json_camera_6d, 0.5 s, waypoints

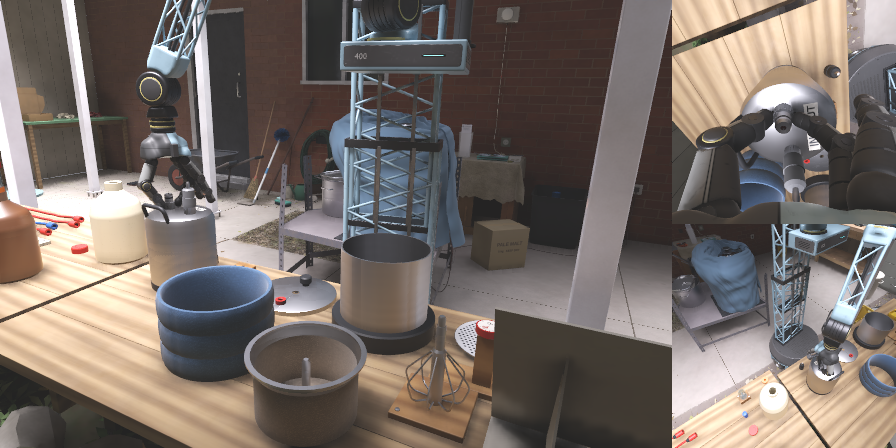R -433 -62 1168, -1 96 29, 73 -19 66, 23, tips 0 -25 175, 30 99 175, 0 21 176, -30 100 174. Camera 507, 1 -96 -29
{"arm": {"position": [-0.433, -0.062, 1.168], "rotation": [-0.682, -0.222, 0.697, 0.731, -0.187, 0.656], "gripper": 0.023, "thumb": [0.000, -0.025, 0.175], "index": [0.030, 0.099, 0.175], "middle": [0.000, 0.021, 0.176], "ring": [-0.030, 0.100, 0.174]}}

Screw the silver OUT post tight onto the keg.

{"arm": {"position": [-0.434, -0.064, 1.169], "rotation": [-0.675, -0.223, 0.703, 0.738, -0.185, 0.649], "gripper": 0.032, "thumb": [0.000, -0.030, 0.175], "index": [0.030, 0.099, 0.175], "middle": [0.000, 0.026, 0.176], "ring": [-0.030, 0.100, 0.175]}}
